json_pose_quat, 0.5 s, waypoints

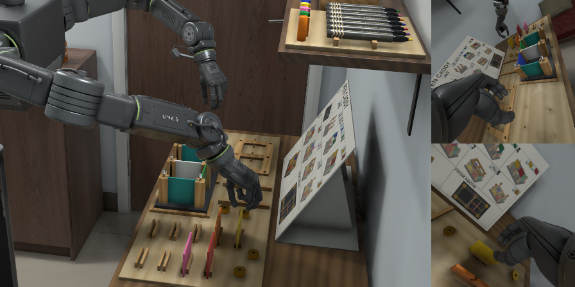R 643 -200 110, 0 0 -100, 100 0 0, 18, tips 13 24 104, 20 54 106, 6 54 105, -8 34 55, -18 33 50. L 504 235 161, 0 0 -100, -63 77 0, 32, tips 13 -17 104, 20 -61 105, 5 -62 106, -9 -34 55, -18 -32 50. Base. Camera 726 -1442 868, -11 89 -44, 99 14 4
{"right": {"position": [0.643, -0.200, 0.110], "rotation": [0.002, -0.708, -0.706, 0.001], "gripper": 0.018, "thumb": [0.013, 0.024, 0.104], "index": [0.020, 0.054, 0.106], "middle": [0.006, 0.054, 0.105], "ring": [-0.008, 0.034, 0.055], "little": [-0.018, 0.033, 0.050]}, "left": {"position": [0.504, 0.235, 0.161], "rotation": [0.000, 0.337, -0.941, 0.000], "gripper": 0.032, "thumb": [0.013, -0.017, 0.104], "index": [0.020, -0.061, 0.105], "middle": [0.005, -0.062, 0.106], "ring": [-0.009, -0.034, 0.055], "little": [-0.018, -0.032, 0.050]}, "base": [0.000, 0.000, 0.000]}

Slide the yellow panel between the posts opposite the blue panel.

{"right": {"position": [0.644, -0.199, 0.107], "rotation": [0.000, -0.708, -0.706, 0.000], "ring": [-0.008, 0.033, 0.055], "little": [-0.018, 0.033, 0.049]}, "left": {"thumb": [0.012, -0.016, 0.104], "little": [-0.018, -0.033, 0.049]}}
